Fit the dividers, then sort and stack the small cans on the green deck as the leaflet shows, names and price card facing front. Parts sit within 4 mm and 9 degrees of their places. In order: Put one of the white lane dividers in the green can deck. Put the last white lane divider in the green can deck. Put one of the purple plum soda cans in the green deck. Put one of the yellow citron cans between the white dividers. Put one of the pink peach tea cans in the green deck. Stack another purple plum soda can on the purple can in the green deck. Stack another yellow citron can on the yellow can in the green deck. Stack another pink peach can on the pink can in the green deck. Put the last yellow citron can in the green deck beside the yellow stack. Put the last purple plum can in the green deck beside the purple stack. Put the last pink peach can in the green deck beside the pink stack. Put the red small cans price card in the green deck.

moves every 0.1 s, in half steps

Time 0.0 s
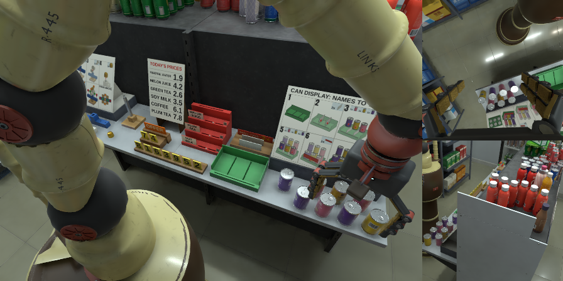C544 R565624316500600500428500570132e480492309

R496496501500500500460
R493500509500502500460
R492504524500506500460
R485512549500512500500
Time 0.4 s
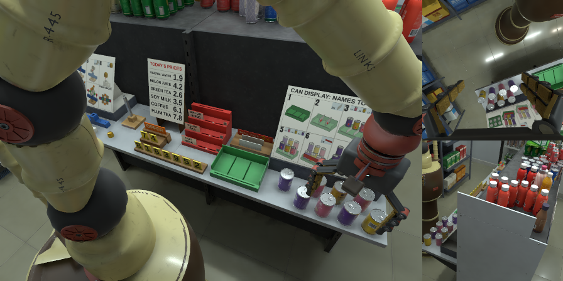C544 R564625320499600500430500572131e480493310

R479518574500520500500
R474524591500524500460
R471526600502526500460
R469528602502528498460
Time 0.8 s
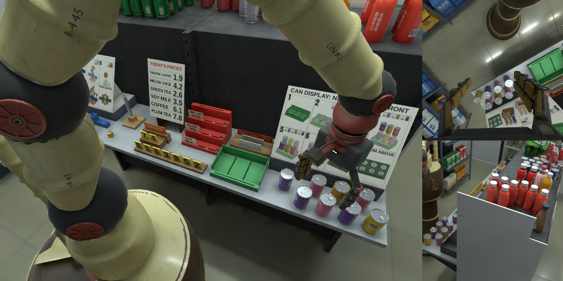C544 R560630336499600499442500582105e481494317

R470528604502528498460
R470528604502528500460
R472528604502528500460
R472528604502528500460
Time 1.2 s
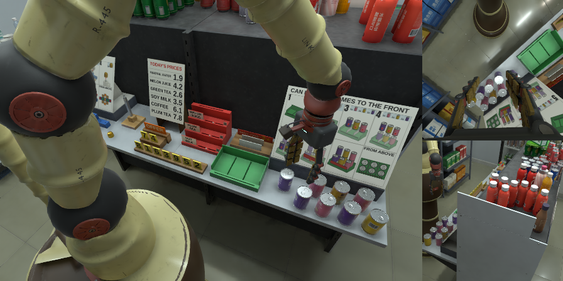C544 R553637361500600499463501593063e483497326

R472528604504526499460
R474526603504526499462
R472526604502528500500
R474528603502528500500
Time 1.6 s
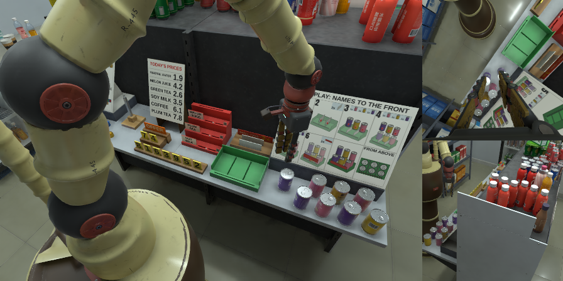C544 R548643382500600499482501598027e485501338

R472528604504528499500
R474528603504528499500
R474528603502528500500
R473528601502528500500
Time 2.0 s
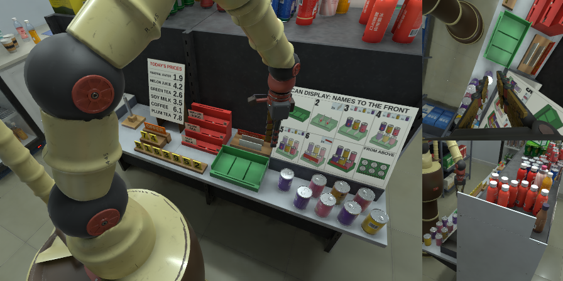C544 R542650404500600498502502600021e487507351

R474528603504528499500
R476526603504528499500
R475526601504528499500
R475528601502528500500
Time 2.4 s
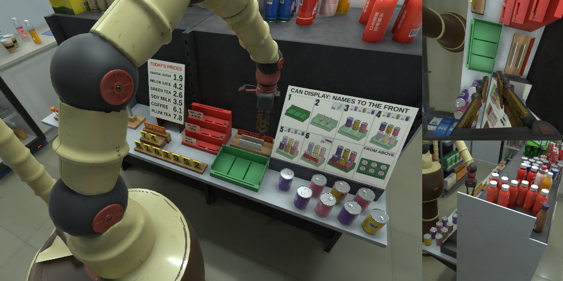C544 R537657426500600499522501598021e487515364

R475534599502528500500
R478544591504526499500
R482556580504522499500
R487568561504518499500
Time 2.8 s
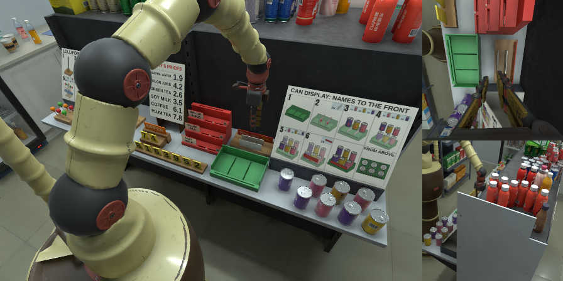C544 R533666443500600499537501593021e487527377

R490580542502512500500
R496582523502508500500
R497576509
R500556500
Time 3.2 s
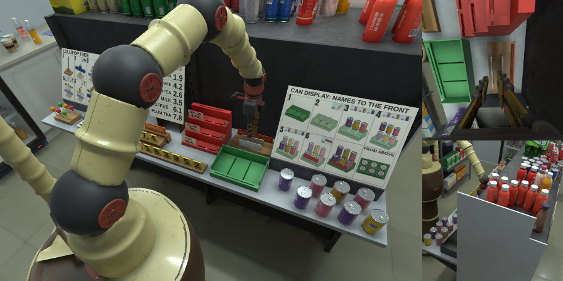C544 R531683450500600498544501590021e489540386

R501534496
R502514498
hold
R499498496502500500500
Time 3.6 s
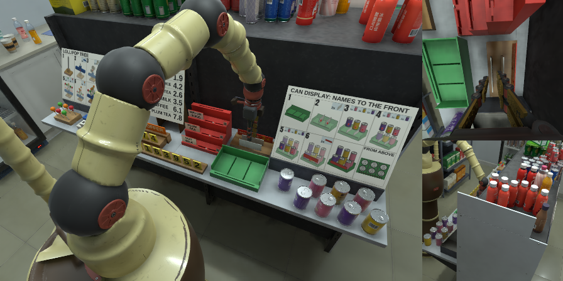C544 R531688450500600499543500590021e490544387

hold
hold
R502496498
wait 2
R499494496
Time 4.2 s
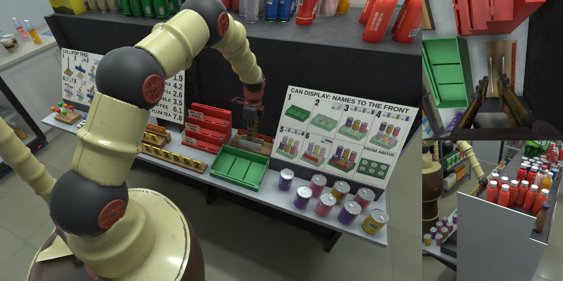C544 R531688450500600500544500590021e490544387

R499492494
hold
R501496496
hold
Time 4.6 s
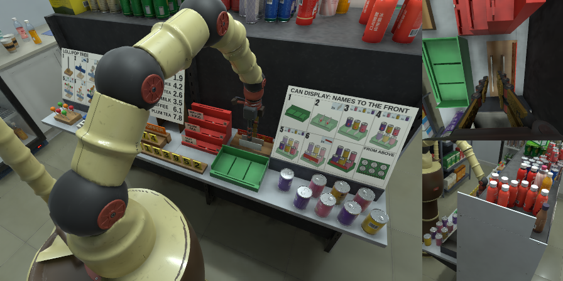C544 R531688449500600500544500590021e490543386

R500498498
R499508496
R499522494
R501536492
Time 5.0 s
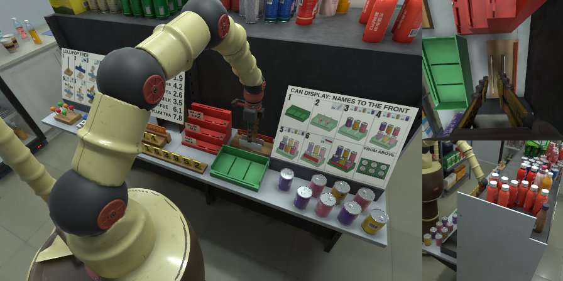C544 R531691449500600500544500590021e491545387

R501542494
R499540496500498500500
R499530496500498500479
R499516496
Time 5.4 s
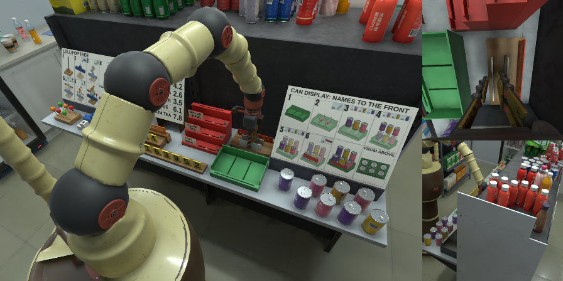C544 R531699449500600499543501590021e492551389

hold
hold
hold
hold
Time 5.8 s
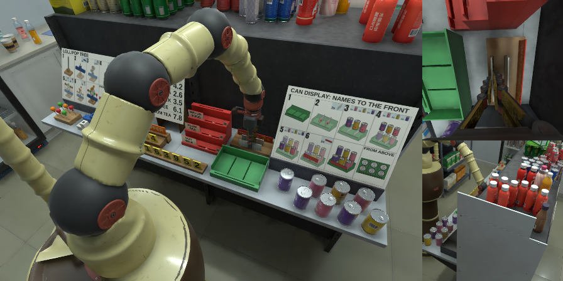C544 R532700449500600500543500590002e493551389

hold
hold
hold
R499488496
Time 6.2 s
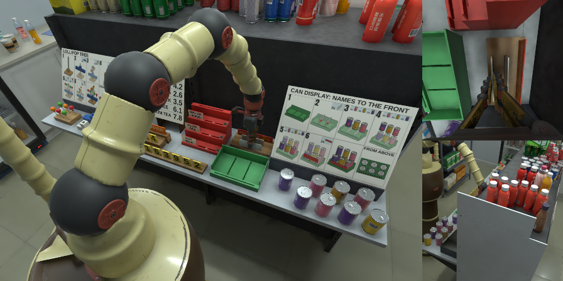C544 R532700449500600500543500590002e493552389

R499480496
R499472496
R499470496
R497456496500498500500
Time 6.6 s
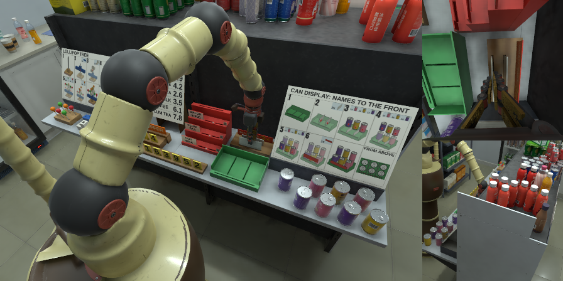C544 R531695449500600500543500590002e492548388

R497438494500494500500
R490426487500482502500
R480426475498466502500
R472444462498448502500
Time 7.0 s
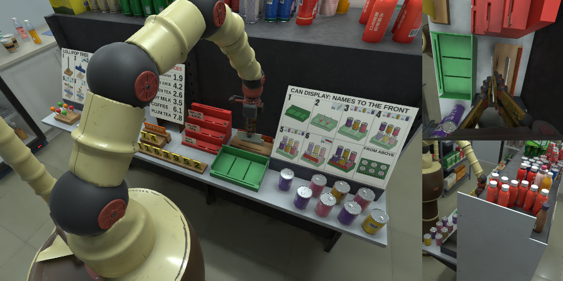C544 R529681446500600500526500597002e489537383

R465464457496434503500
R462486451496428503500
R462494453496428503500
R460498450496426503500
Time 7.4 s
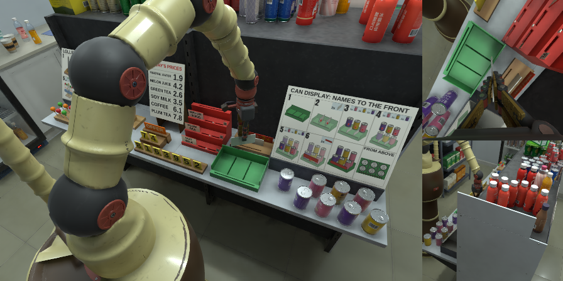C544 R522678437499600498482502598002e485530379

R462496451498426502500
R460496450499426504500
R460496452499428504500
R462504453497430505500
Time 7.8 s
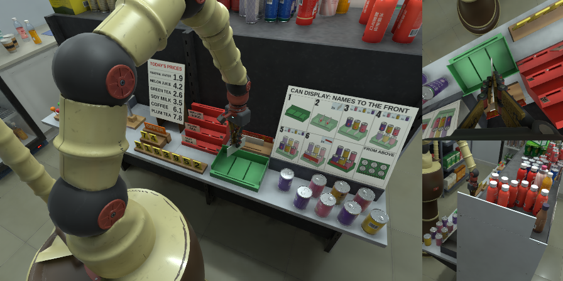C544 R512678426499600497430501571002e481524375

R465514457497434505500
R475534470499448504500
R485552482498466502500
R494556491500484502500
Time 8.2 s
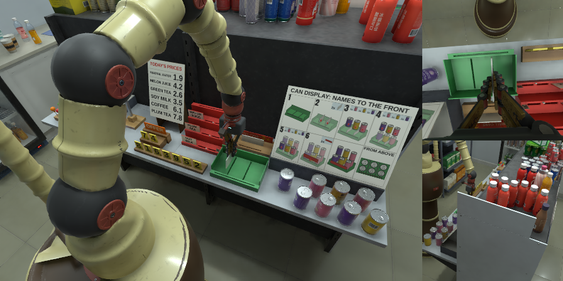C544 R508687421498600494410501544002e481527376

R500542500502494500500
R500528498
R499518496
R499508496
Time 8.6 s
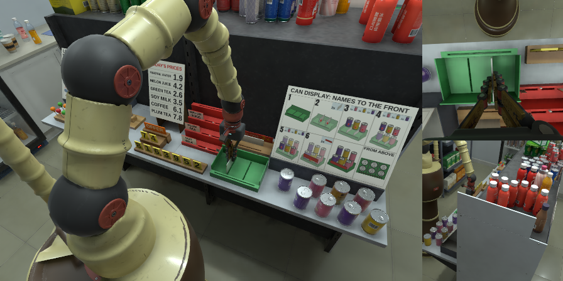C544 R508693421498600495410500543002e482532379

hold
R500496498
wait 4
R502500498
R502506500
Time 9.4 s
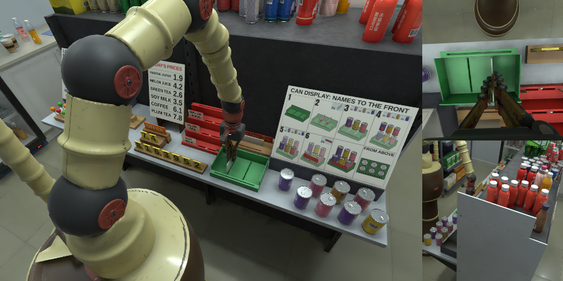C544 R508694422498600495410500543002e482533380

R502508500
R500506498
R500504498500498500500
R502504500
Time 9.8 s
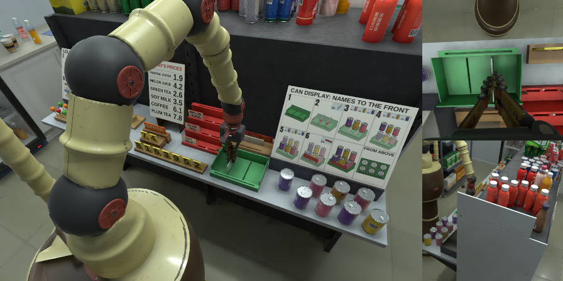C544 R508696422498600495410500543002e483535381

R503504504502500500500
R502504500504500499500
R499506496506500497500
R499506494508500497500
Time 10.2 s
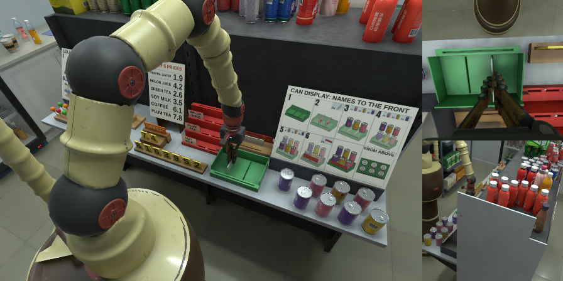C544 R509697422499600497410500543002e483536381

R497506494508500497500
R499508494
R499508496500500500515
R500504498
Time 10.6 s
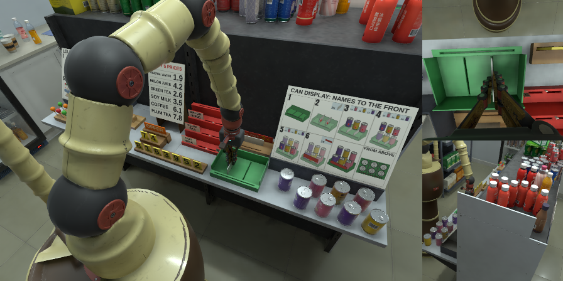C544 R508699422500600500410500543002e484536381

hold
hold
hold
hold
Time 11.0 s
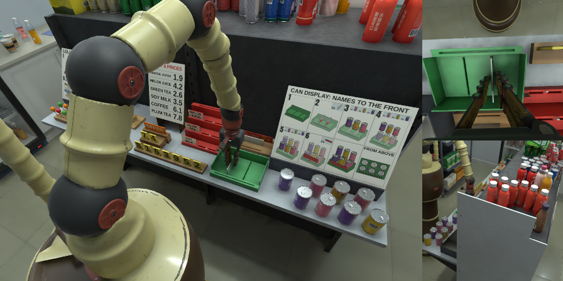C544 R508700422500600500410500543018e484537381

hold
hold
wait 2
R500480498
R500462498
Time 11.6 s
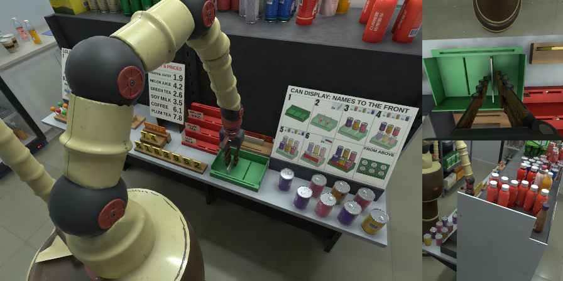C544 R508700422500600499410500543021e483536380

R504444501502506500500
R507440505500514500500
R520450521500530500500
R530468534500548500500
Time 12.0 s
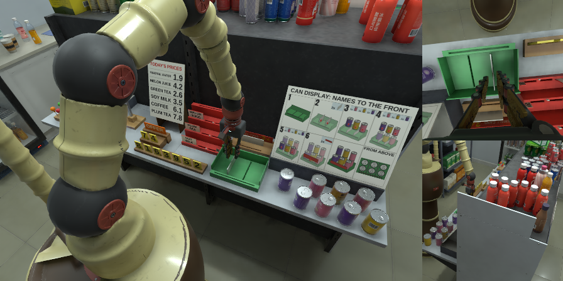C544 R510688424500600500415500552021e481529377

R540484546500562500500
R543488554500570500500
R545488554500574500500
R545486552502574500500
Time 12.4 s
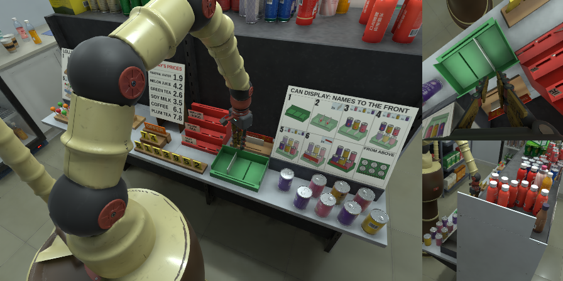C544 R517686434500600499443501582021e484533380

R545486552502574500500
R545486552502574500500
R545488554502574500500
R543488554502574500500
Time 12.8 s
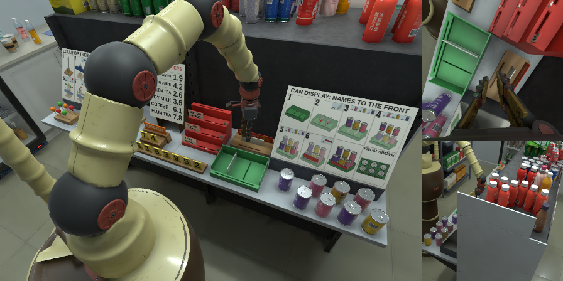C544 R528684447500600500500500600021e488539384

R538490549502566500500
R533494539502556498500
R522510525502538498500
R512526512502522500500
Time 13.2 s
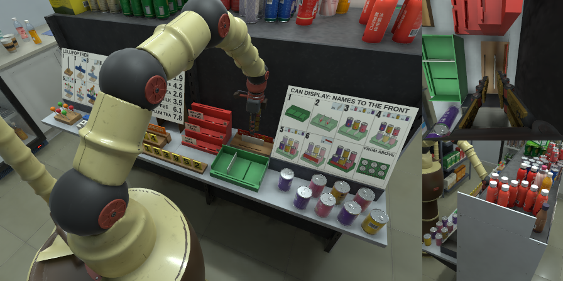C544 R535684456500600500539500592021e491545388

R504530501
R502520498500502500500
R500508498
hold
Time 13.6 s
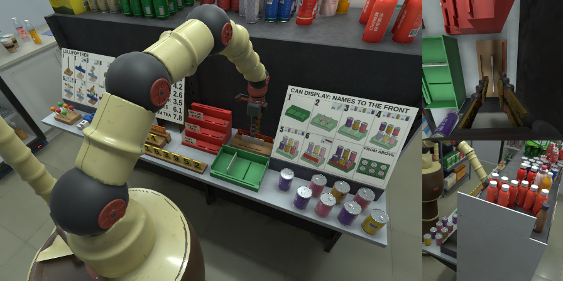C544 R535689457500600499543501590021e492550390

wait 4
R499496496
hold
hold
hold
R498508498
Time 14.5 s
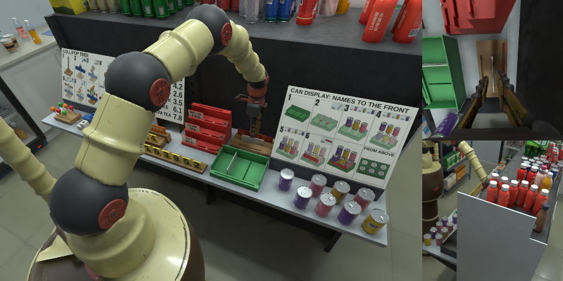C544 R535689457500600500543500590021e492550390

R498520498
R498532498
R500536498
R499534496
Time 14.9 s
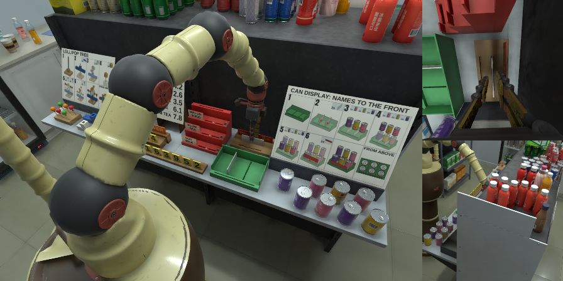C544 R535696457500600499543501590021e493555391

R500524498502502500479
R499510496
hold
hold
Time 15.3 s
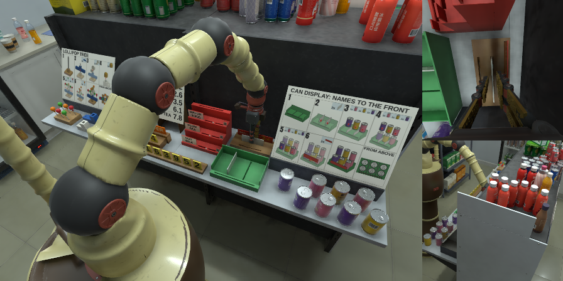C544 R535699457500600500544500590017e494557392

hold
hold
hold
hold
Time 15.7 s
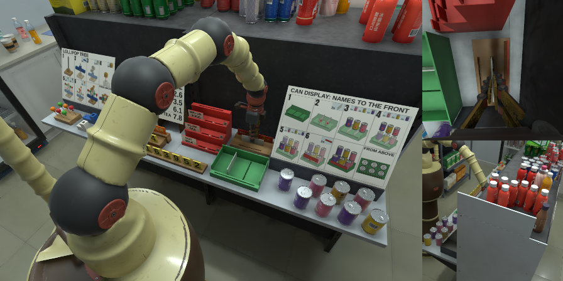C544 R535699457500600500544500590002e494557392

hold
R499488496
R499478496
R499472496
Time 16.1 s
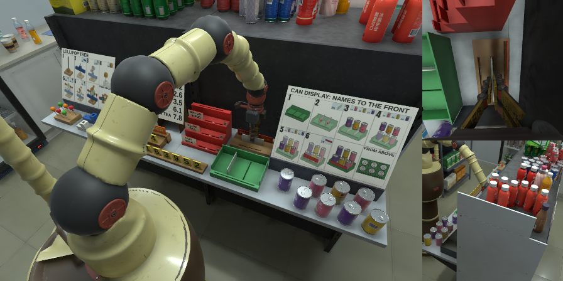C544 R535698457500600500544500590002e493555391

R499468496500498500500
R499452494500496500500
R499434492500492500500
R494426477498480500500
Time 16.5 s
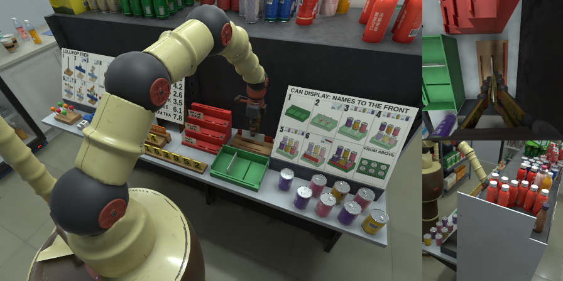C544 R535689456500600500541500591002e492548389

R490428461498466500500
R485446444498448502500
R483468432496434503500
R482488426494426503500
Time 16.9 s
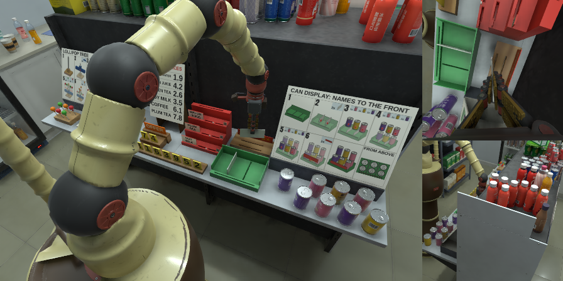C544 R532678446500600500507500600002e489536382

R482496426496426503500
R482498424496426503500
R480498422497426505500
R480494424497424505500
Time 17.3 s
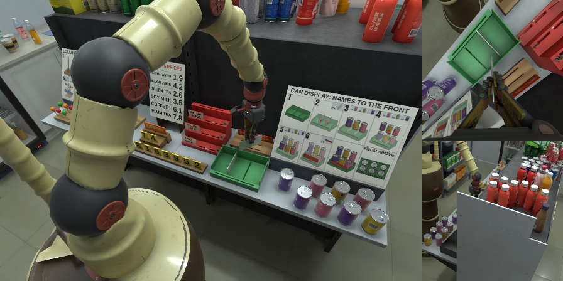C544 R528678431499600497455502589002e488529375

R480498424499426504500
R483504428499430504500
R484516436499436504500
R491534455498452502500
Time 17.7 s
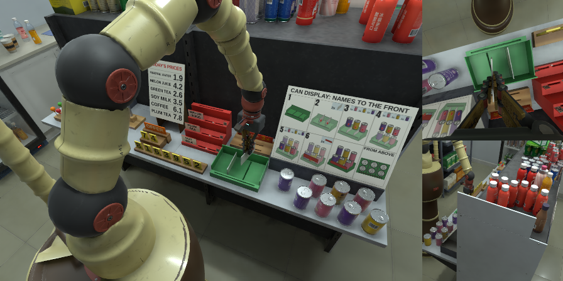C544 R525680417498600496417500556002e488525370

R496552472498468500500
R498554490498484500500
R500546498
R500530500
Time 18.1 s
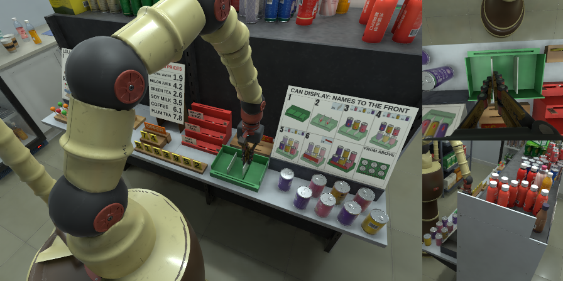C544 R524690414498600494410500544002e491532373

R499518494
R499504496
R499500496
hold
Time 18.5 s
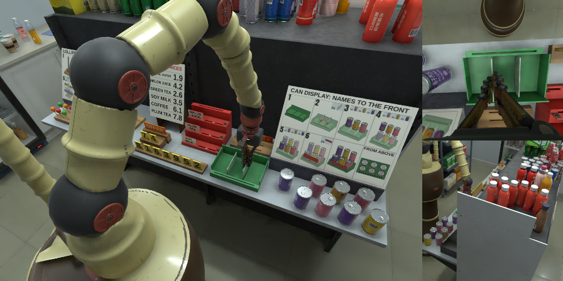C544 R524693413498600495410500544002e492534374

hold
hold
hold
hold
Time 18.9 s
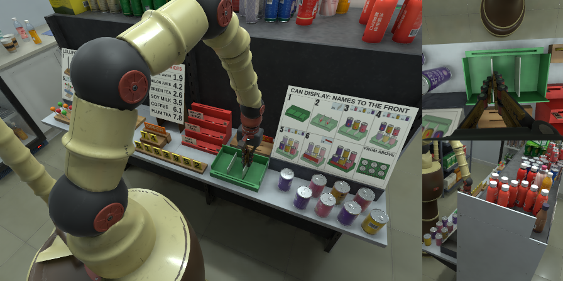C544 R524694414498600495410500544002e492534374

R500498498502498500500
R502502500
R502506500
R502506500
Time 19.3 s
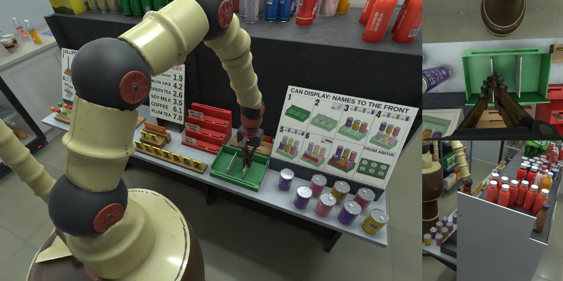C544 R524695414498600495410500543002e492535374

R502506500500498500500
R502504502
R502504502502500500500
R500504498506500497500
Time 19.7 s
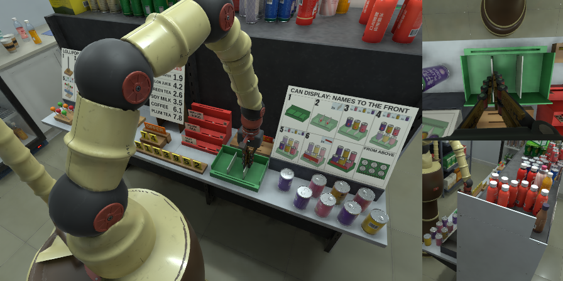C544 R525697414498600495409500543002e493537375

R499506496508500497500
R499506496508500497500
R499506496506500497500
R499508496
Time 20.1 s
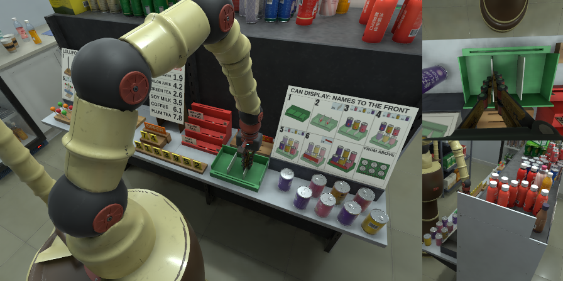C544 R524698414500600500409500542002e493537374

R500506498502500500515
hold
hold
R500500498
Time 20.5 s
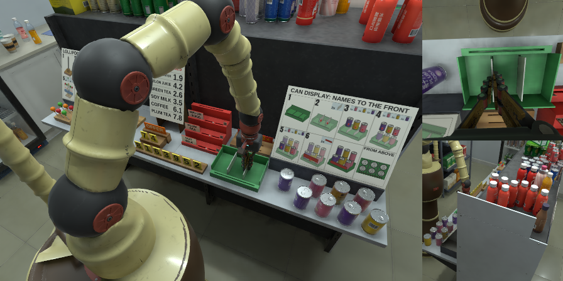C544 R524699414500600500409500542005e493537374

hold
R499498496
hold
hold
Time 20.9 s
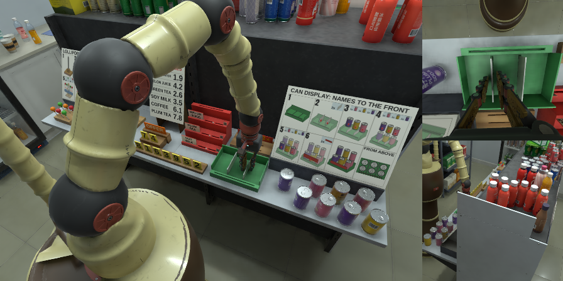C544 R524700414500600500409500542021e493538374

hold
hold
R500482498
R501464496
R505440495
